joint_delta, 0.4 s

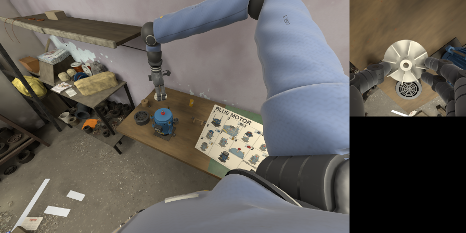R joints 112 31 -117 105 -71 13 -20, 768 -148 191, 2 0 -100, -100 -2 -2, 58, tips 0 -42 177, 15 40 178, -15 37 178. Torso joints 746. Base. Head -20 49. Camera 131 -32 708, 61 -22 -76, -34 -94 0

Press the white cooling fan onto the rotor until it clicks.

R549520517616492525603485t500524494i500482496m500483496 T501 B500500500 E500500
